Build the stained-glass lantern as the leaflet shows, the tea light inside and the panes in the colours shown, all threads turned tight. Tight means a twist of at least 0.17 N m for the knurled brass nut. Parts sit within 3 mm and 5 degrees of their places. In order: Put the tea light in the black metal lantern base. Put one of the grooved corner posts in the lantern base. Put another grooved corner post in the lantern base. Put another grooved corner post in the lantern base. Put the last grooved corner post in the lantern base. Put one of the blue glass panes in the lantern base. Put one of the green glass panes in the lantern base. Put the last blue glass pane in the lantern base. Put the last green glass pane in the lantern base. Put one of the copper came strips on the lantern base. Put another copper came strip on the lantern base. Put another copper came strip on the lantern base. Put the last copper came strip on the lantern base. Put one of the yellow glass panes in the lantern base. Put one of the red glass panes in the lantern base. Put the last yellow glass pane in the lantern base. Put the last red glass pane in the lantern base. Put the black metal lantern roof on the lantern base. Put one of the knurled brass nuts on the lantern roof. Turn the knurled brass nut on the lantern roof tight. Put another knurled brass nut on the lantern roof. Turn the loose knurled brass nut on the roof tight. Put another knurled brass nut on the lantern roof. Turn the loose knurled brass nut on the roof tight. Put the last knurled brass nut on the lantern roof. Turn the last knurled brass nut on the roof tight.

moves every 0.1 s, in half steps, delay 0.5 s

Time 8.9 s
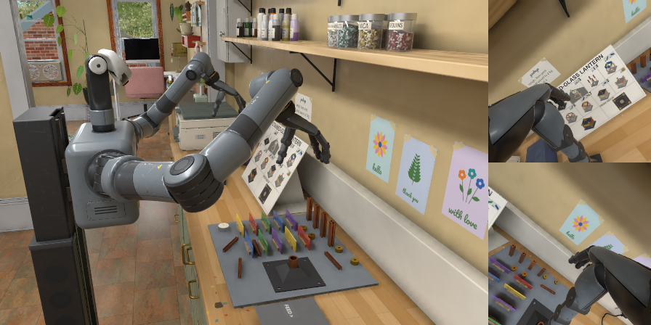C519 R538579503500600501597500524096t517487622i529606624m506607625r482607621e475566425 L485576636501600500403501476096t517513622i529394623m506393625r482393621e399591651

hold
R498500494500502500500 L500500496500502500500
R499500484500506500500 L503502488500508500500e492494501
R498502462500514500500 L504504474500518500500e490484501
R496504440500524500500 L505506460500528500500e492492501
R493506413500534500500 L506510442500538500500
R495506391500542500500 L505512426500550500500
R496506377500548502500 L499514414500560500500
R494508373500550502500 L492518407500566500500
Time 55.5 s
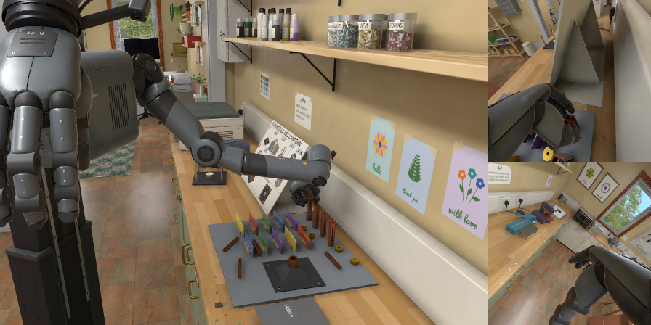C519 R459528333500600500518500402096t517487622i529606623m506607625r482607621e367499369 L558641564535593513576480438029t517476623i526431625m506430624r487459567e473583533

Lt500497500i499505500m500504500
Lt500497500i499505500m500504500
Lt500501500m500499500
Lt501487496i499507497m500506497r500500498
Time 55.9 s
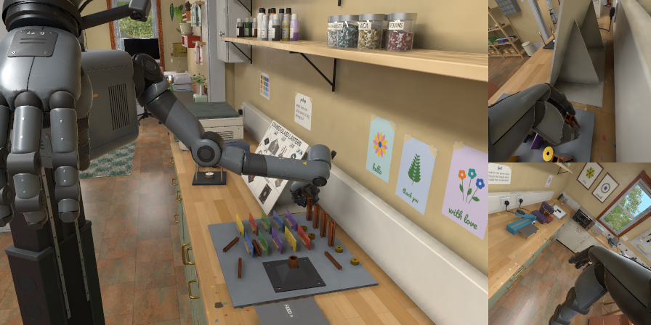C519 R459528333500600500518500402096t517487622i529606623m506607625r482607621e367499369 L558641564535593513576480438018t517471623i525438625m506436624r487459567e473583533

Lt503472489i499513494m500512494r500500497
Lt504470488i499514494m500513494
Lt504475490i499512495r500500497
L502500500500502498500t505473488i499514494m500515493r500500497
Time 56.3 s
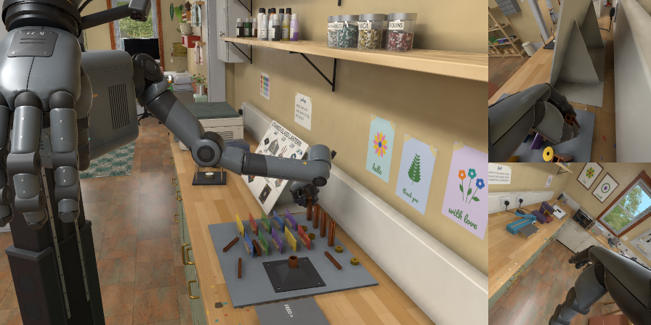C519 R459528333500600500518500402096t517487622i529606623m506607625r482607621e367499369 L558641564535593513576480438013t517470624i524442625m506439625r487459567e473583533

Lt506470486i499516493m500517492r500500497
Lt506467483i499518491m500519490r500500497
Lt506467484r500500497
L504494500
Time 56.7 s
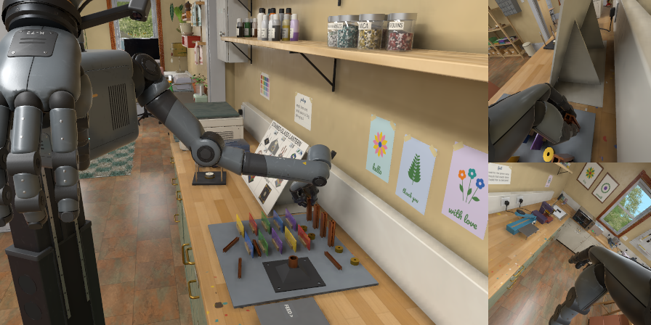C519 R459528333500600500518500402096t517487622i529606623m506607625r482607621e367499369 L557641564534593513576481438009t516467622i524443624m506438624r487459564e473583533

R500500500 L504482498r500499498
L500464498
R500500500 L492446501502502498500
L470444506502510500500t508468484r500499499
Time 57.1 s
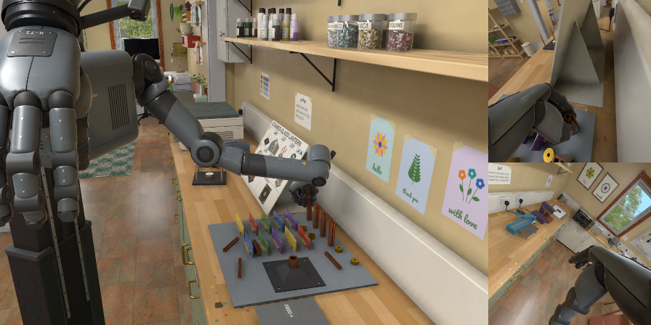C519 R459528333500600500518500402096t517487622i529606623m506607625r482607621e367499369 L557641564534593513576481438009t515466622i524443624m506438624r487459559e472583534

L439452510504518506500t508470485i498520491m500517491
L413456519505524508500
L398454532507530508500e400554534
L391452545509534511500e393546549
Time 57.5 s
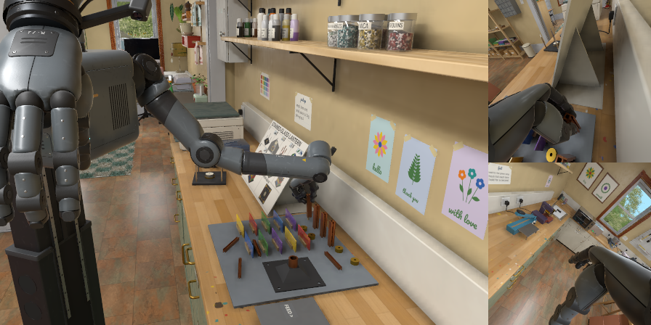C519 R459528333500600500518500402096t517487622i529606623m506607625r482607621e367499369 L556633565535593513575481436003t515463621i524443624m506442623r487458558e471584533

L392454557509538513500e394532555
L399458570509540513500e398520562
L409460582507540512500e402508568
L418464593507540512500e407498570
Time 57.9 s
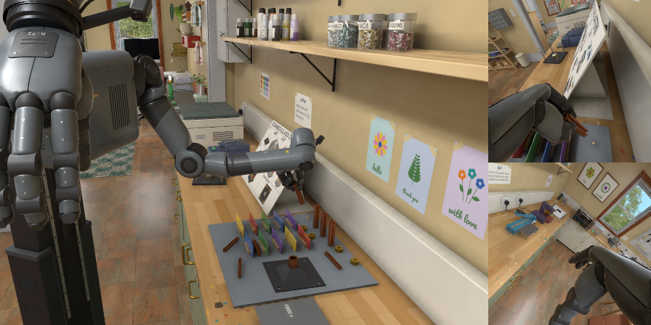C519 R459528333500600500518500402096t517487622i529606623m506607625r482607621e367499369 L540625568533594511564486425004t515463622i524443624m506442624r486458557e454595537

L425468601507540510500t508468485i498522490r500499499e407488568
L433474606505538510500e412480567
L439478610505538510500
L447482615505540510500
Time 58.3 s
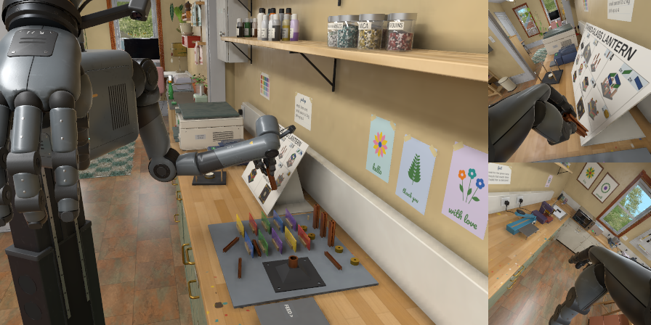C519 R459528333500600500518500402096t517487622i529606623m506607625r482607621e367499369 L516614586527596508538497407005t515464622i524442625m506441624r486458557e432600550

L452486617505540508500
L456490619506540506500e434456554
L458494622504538506500e443452552
L458496624504538506500e453450551
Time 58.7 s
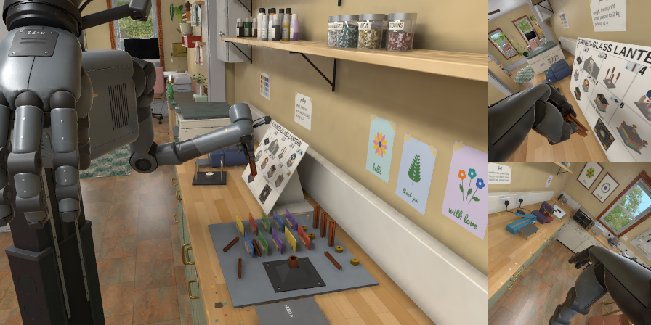C519 R459528333500600500518500402096t517487622i529606623m506607625r482607621e367499369 L504610606522597505513502401006t516464622i524442625m506442624r486457556e413596565

L460500624502540506500e465448550
L460502624502540506500e473444550
L460506624502540506500
L456510621502542506500
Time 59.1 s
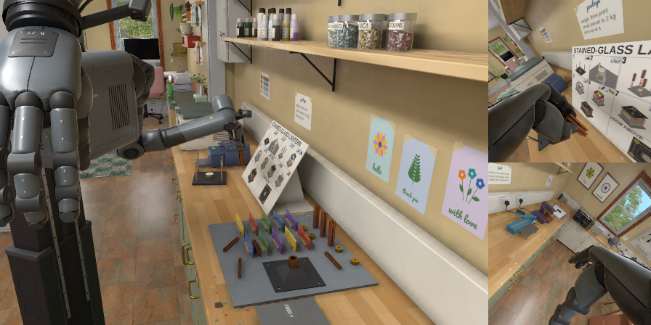C519 R459528333500600500518500402096t517487622i529606623m506607625r482607621e367499369 L493608635516599502479505402006t517464622i524442625m506442624r486457556e399587576

L454514617502542506500
L455514605500540504500
L461512584500532504500
L468510558500524502500
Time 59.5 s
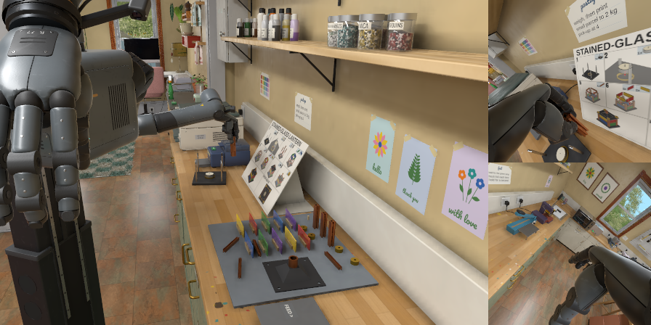C519 R459528333500600500518500402096t517487622i529606623m506607625r482607621e367498369 L485609661510599498450504413006t517464622i524442625m506442624r486457556e394575588

L478508537500516502500
L487504519500508500500i498524489
hold
hold
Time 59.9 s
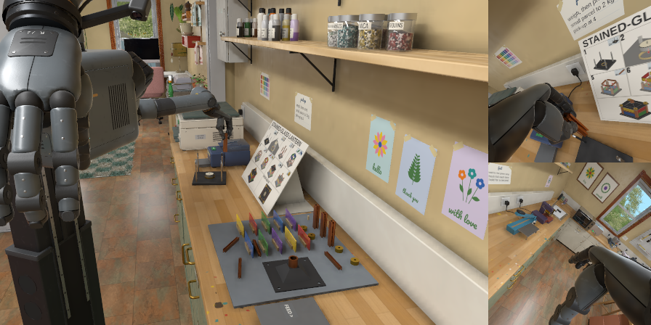C519 R459528334500600500518500402096t517487622i529606623m506607625r482607621e367498369 L477612679506600496430501429006t517464622i524442625m506442624r486457556e397563598

hold
hold
hold
hold
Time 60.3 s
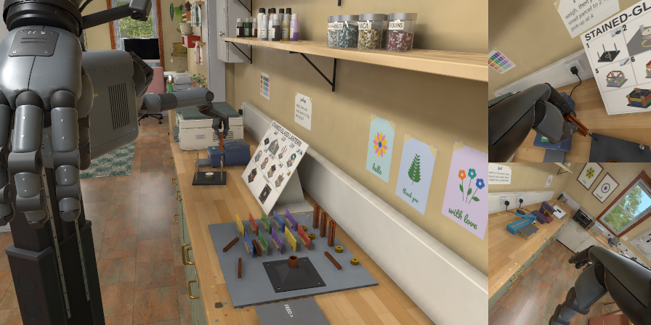C519 R459528333500600500518500402096t517487622i529606623m506607625r482607621e367498369 L474613685505600495424501434006t517464622i524442625m506442624r486457556e399560600

hold
L498502498504500498500
L496506498506500494500
L496508498506500492500
L498508500504498492500
L498510500
L500508500502500498500
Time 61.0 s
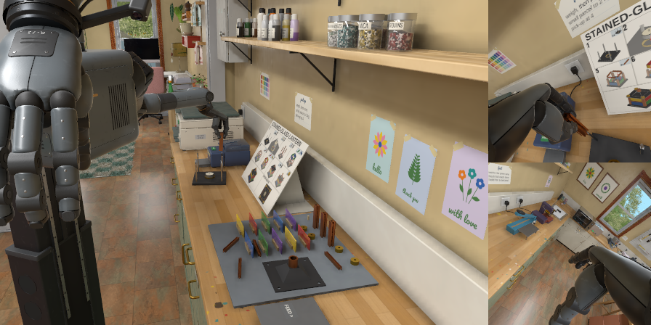C519 R459528333500600500518500402096t517487622i529606623m506607625r482607621e367498369 L474613685505600496425501434006t517464622i524442625m506442624r486457556e399561600

L500508500
L500508500
hold
hold
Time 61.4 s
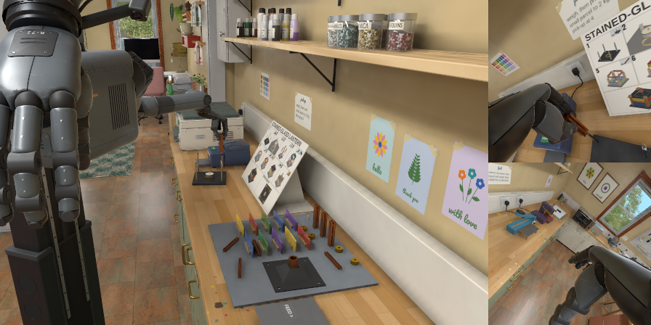C519 R459528333500600500518500402096t517487622i529606623m506607625r482607621e367498369 L473615684510599500425508434006t517464622i524442625m506442624r486457556e397563598

hold
L498506500
L498514500
L500524500
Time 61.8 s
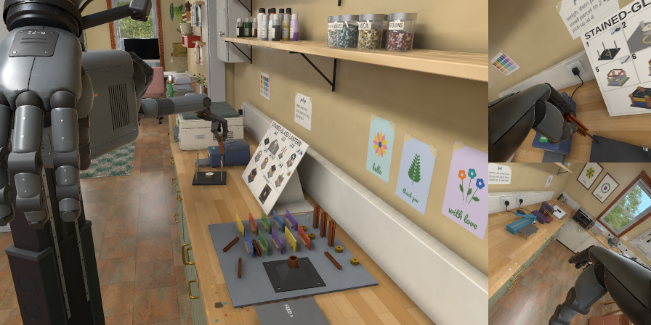C519 R459528333500600500518500402096t517487622i529606623m506607625r482607621e367498369 L473617685511599500425508434006t517464622i524442625m506442624r486457556e397564597

L502530500
L500544500
L498556500
L500564500
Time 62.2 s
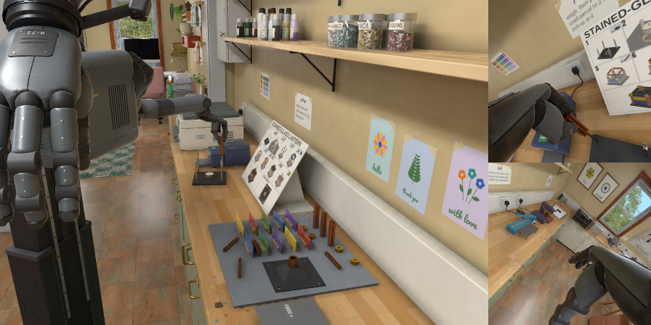C519 R459528333500600500518500402096t517487622i529606623m506607625r482607621e367498369 L473619685511599500425508434006t517464622i524442625m506442624r486457556e398565597

L500564502
L500548502t506468484m500516492
L500530502
L498518502
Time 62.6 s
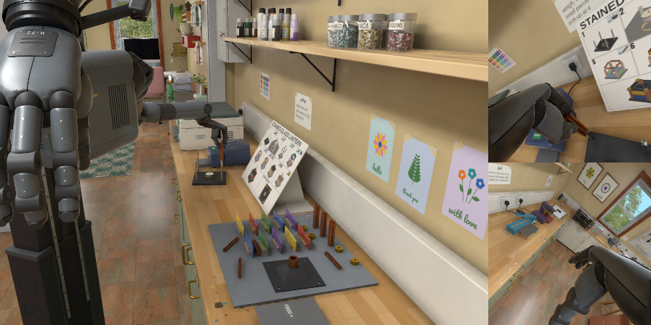C519 R459528333500600500518500402096t517487622i529606623m506607625r482607621e367498369 L473628684511599500425508434005t517464622i524442625m506442624r486457556e401568596

L498514502
hold
L500504502
hold
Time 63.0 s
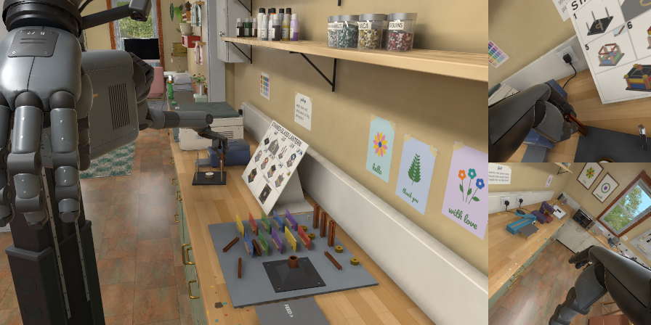C519 R459528333500600500518500402096t517487622i529606623m506607625r482607621e367498369 L473639684511599500425508434005t517465623i524442625m506443624r486457556e405570595

hold
Lt502483493i499512495m500508496
Lt500501500i500501500m500501500
Li500499500m500499500
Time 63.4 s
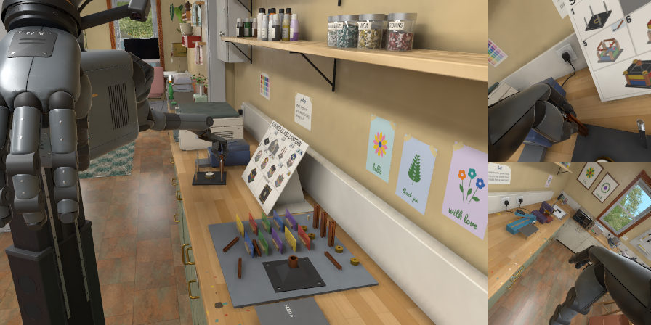C519 R459528333500600500518500402096t517487622i529606623m506607625r482607621e367498369 L473641684511599501425508434005t518465623i524442625m506443624r486457556e406571595

Lt500501500i500498500m500498500
Lt500501500i500498500m500497500
Lt500501500i500498500m500497500
Lt500508500i501491499m500491500r500502504
Lt499510500i501489499m500491500r500501505
Lt499507500i501492499r500501505
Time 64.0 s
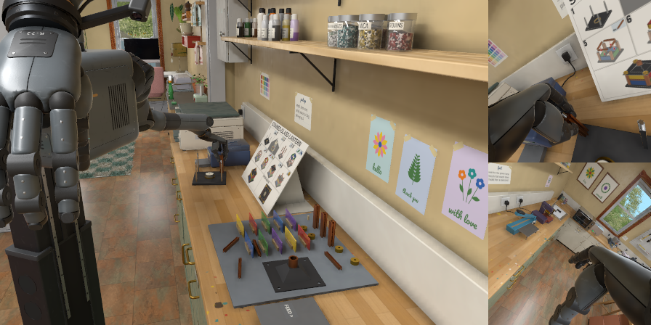C519 R459528333500600500518500402096t517487622i529606623m506607625r482607621e367498369 L473641684511599501425508434010t518468623i525441625m506442624r486457556e406571595

Lt499502500i500498500r500501505
Lt500499500r500501505
R498500498 L502500498r500501504
Li500501500
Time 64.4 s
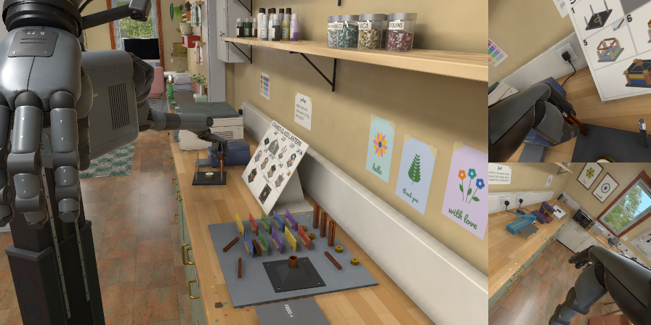C519 R459528333500600500518500402096t517487622i529606623m506607625r482607621e367499369 L473641684510599500425508434020t518472623i525435625m506436624r487458558e406571595

L500500500
Lr500500501
R502500502 L498492502
L498480500
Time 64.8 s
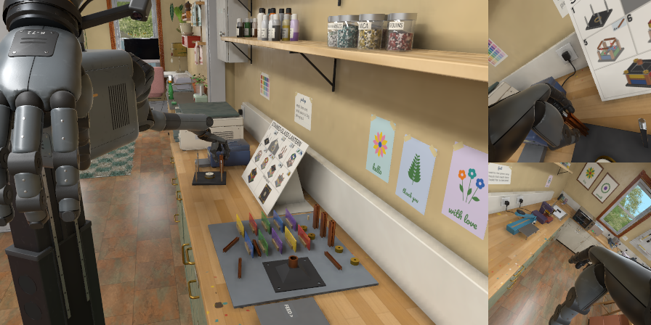C519 R459528333500600500518500402096t517487622i529606623m506607625r482607621e367498369 L473641684511599500425508434029t517476623i526430624m506431624r487459565e406571595

R500500500 L500462498
L500440498
L500436500
L500452500
L500472500
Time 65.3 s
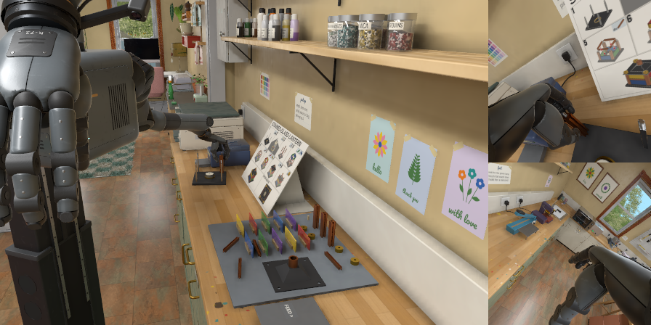C519 R459528333500600500518500402096t517487622i529606623m506607625r482607621e367499369 L473640685511599500425508434028t517476623i526431624m506431624r487459567e405571595

hold
hold
hold
hold
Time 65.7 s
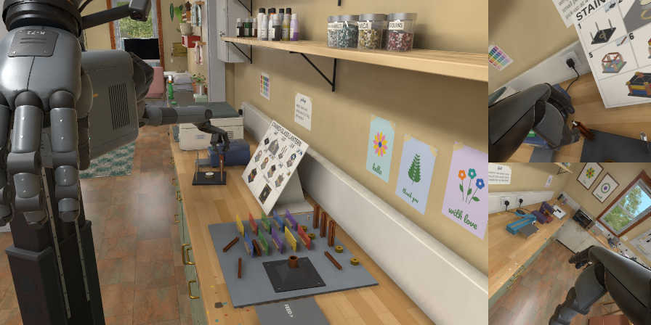C519 R459528333500600500518500402096t517487622i529606623m506607625r482607621e367498369 L473628684511599501425508434028t517476623i526431624m506431624r487459567e400567596

Lt500501501i500498501
Lt500509502i501489502m500508496
Lt500522502i502477502m500518480
Lt500530499i503473500m500524462
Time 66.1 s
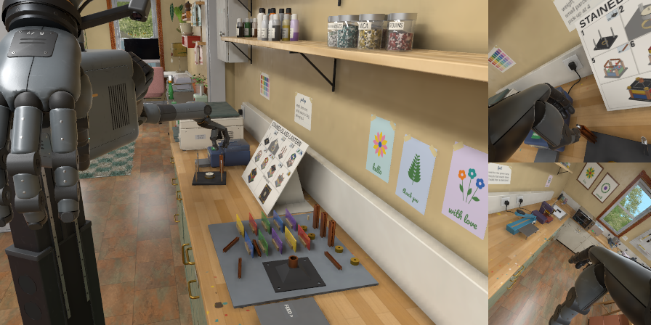C519 R459528333500600500518500402096t517487622i529606623m506607625r482607621e367498369 L473626684511599501425508434028t517476623i526431624m506431624r487459567e400567596

Lt500528497i502476497m500515460
Lm500506476
Lm500502491
Lm500500495
hold
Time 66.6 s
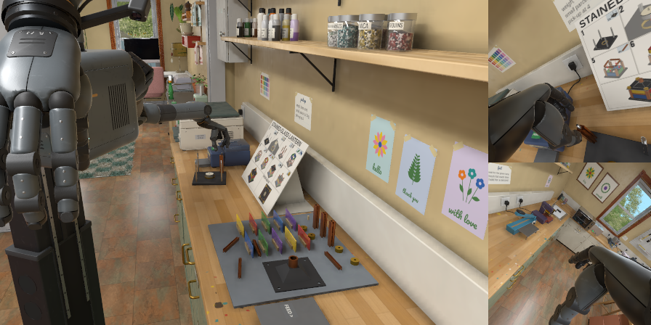C519 R459528333500600500518500402096t517487622i529606623m506607625r482607621e367498369 L473626684511599501425508434050t517496625i528408627m506451603r487459567e400567596

hold
L507498488t500489502i499505501
L514494473t500483502i499511501
L525490447500502502500t500484501i499511500
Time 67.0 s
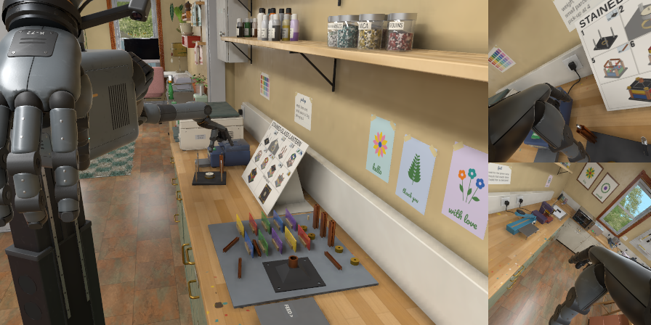C519 R459528333500600500518500402096t517487622i529606623m506607625r482607621e367498369 L473626684511599501425508434069t517512622i529396624m506457578r487459567e400567596

L537488424500504502500t500489500i499508499
L542486400500504502500t500489500i499507499
L544486383500506502500t500486500i499511500
L544486375t500486500i499512500
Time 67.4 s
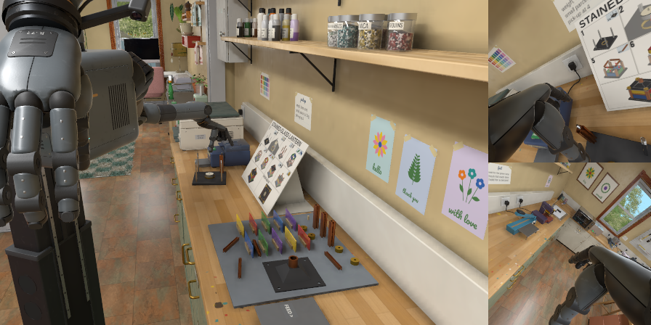C519 R459528333500600500518500402096t517487622i529606623m506607625r482607621e367498369 L474625683511599501425508434063t517507623i528400625m506456575r487459567e398568595

L540490372500504502500i499512500
L538492372500506502500t500494500i499512500
L538494372500506502500t500496499i499509499m500500499r500500499
L540498370498506502500t500503500i500502500m500501500r500501500
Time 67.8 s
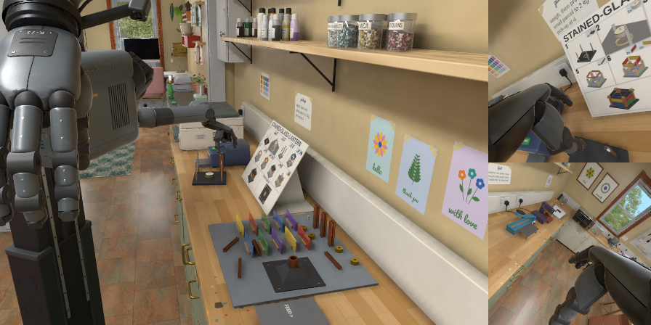C519 R459528333500600500518500402096t517487622i529606623m506607625r482607621e367498369 L483622662509600501423508437036t517488624i527415625m506456575r487459567e392572589

L540500372498504502500t500499500i500501500
L540500372500504502500t501489498i499512497m500500499r500500499
L544500375500506502500t500499500i500501500m500499500r500499500
L548504377500506502500t500494499i499506499
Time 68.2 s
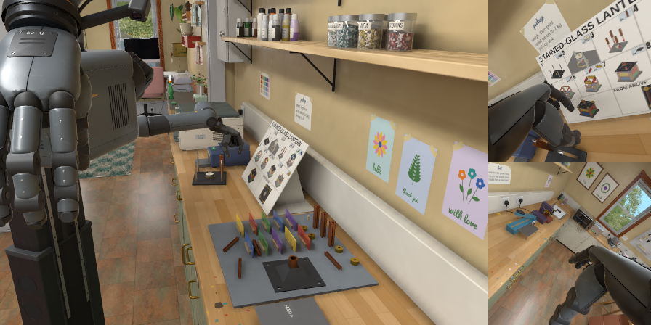C519 R459528333500600500518500402096t517487622i529606623m506607625r482607621e367498369 L490620638508600502421508439020t517478624i526428625m506456575r487459567e388579579

L554506379500504502500t499505501i500494502m500500501r500500501e542532477
L559506384500504502500
L567510388500506504500
L577512393
